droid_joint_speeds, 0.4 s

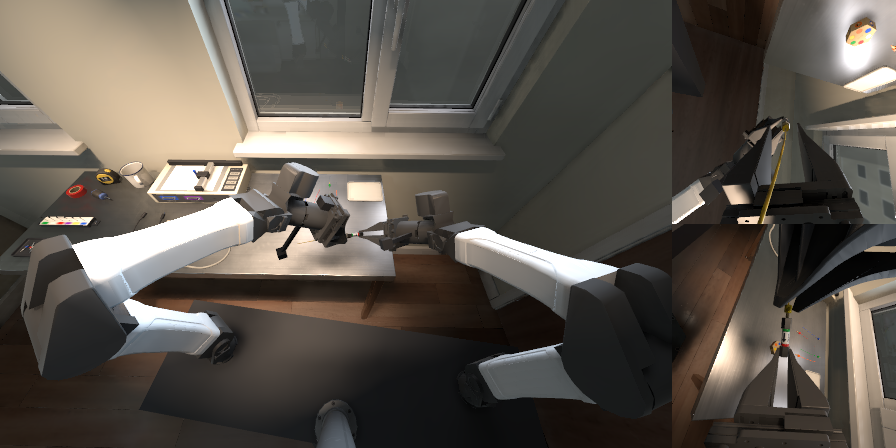R joints 24 1 128 7 56 100, 364 -19 205, 30 75 -59, 77 19 62, 12. L joints 33 -10 120 20 65 -10, 337 42 224, 34 -72 -60, 84 52 -15, 35. Camera 26 10 716, 58 8 -81, 14 -99 0

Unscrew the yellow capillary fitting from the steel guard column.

[-0.02, 0.44, -0.92, 1.35, -0.07, -0.31, 0.97, 0.69, -0.35, 0.60, -0.66, 1.18, -1.56, 0.54]
